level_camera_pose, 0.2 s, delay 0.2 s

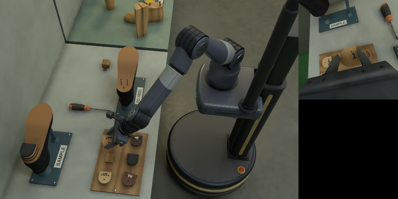R -169 1151 648, -60 80 2, 4 1 100, 57. Base. Camera 2067, 0 80 60, 100 0 0
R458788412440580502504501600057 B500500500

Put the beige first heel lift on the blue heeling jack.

R461768426440580505508500600044
